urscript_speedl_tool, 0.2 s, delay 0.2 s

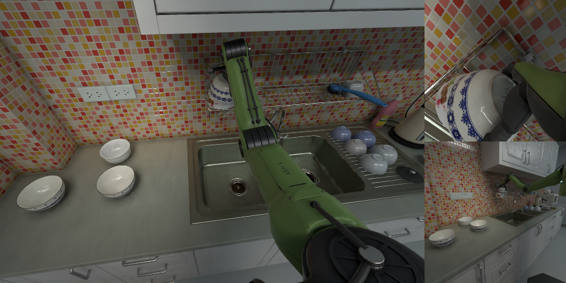R 68 334 706, 19 96 22, -19 -18 96, 96, tips 15 -20 118, 22 122 113, 4 122 114, -12 117 115. Base. Head -29 43. Camera 702, 0 68 73, 100 0 0

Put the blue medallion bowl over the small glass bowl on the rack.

speedl(in_tool([0.018, 0.020, 0.027, 0.11, 0.00, -0.11]), a=5)
rq_move(0)
set_thumb([0.000, 0.000, 0.000])
set_index([0.000, 0.000, 0.000])
set_middle([0.000, 0.000, 0.000])
set_ring([0.000, 0.000, 0.000])
set_base([0.000, 0.000, 0.00])
set_head([0.00, 0.00])
